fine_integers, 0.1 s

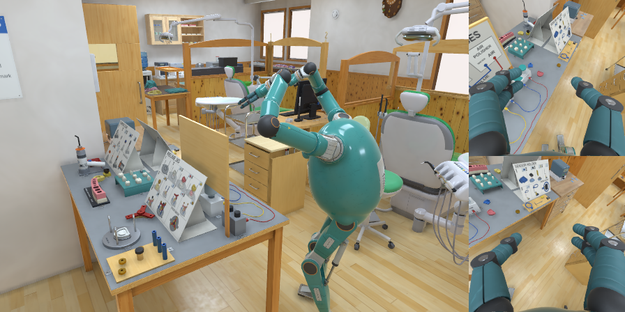R 437 -211 502, 83 5 -56, 26 -92 30, 81, tips 0 -50 146, 12 48 147, -12 48 147. L 442 209 497, 82 -6 -57, -4 -100 5, 78, tips 0 48 145, 12 -47 147, -12 -47 147. Base. Camera -232 1654 801, 43 -83 -35, -89 -46 -1
43731,-21141,50150,25883,5691,13892,8091,0,-4957,14576,1151,4844,14695,-1151,4844,14695,44225,20930,49668,27272,-215,14296,7806,0,4822,14542,1152,-4702,14701,-1151,-4684,14685,0,0,0

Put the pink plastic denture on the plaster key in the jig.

43680,-21069,50182,25862,5689,13884,8097,0,-4966,14572,1151,4797,14684,-1151,4797,14684,44205,21002,49669,27276,-212,14285,7837,0,4869,14535,1152,-4722,14703,-1151,-4740,14647,5713,-1946,1054
